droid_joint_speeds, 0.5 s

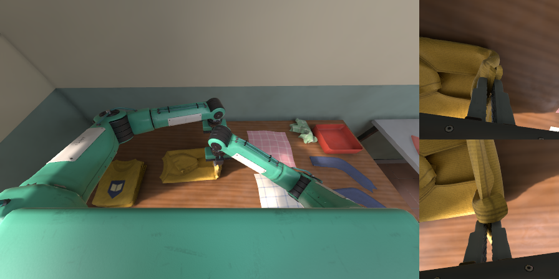R joints 32 17 -57 114 40 -113 63, 428 -37 919, 0 0 -100, 9 -100 0, 7. L joints 69 13 -88 83 69 -84 -103, 579 -23 919, 1 -1 -100, 9 -100 1, 7. Torso joints 756. Base. Head 0 54. Camera 129 0 1536, 58 0 -81, 0 -100 0

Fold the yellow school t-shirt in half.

[0.04, -0.01, -0.03, 0.00, 0.03, 0.00, 0.05, 0.95, 0.01, 0.02, 0.01, 0.02, 0.01, -0.01, 0.00, 0.96, 0.001, 0.000, 0.000, 0.000, 0.00, 0.00]
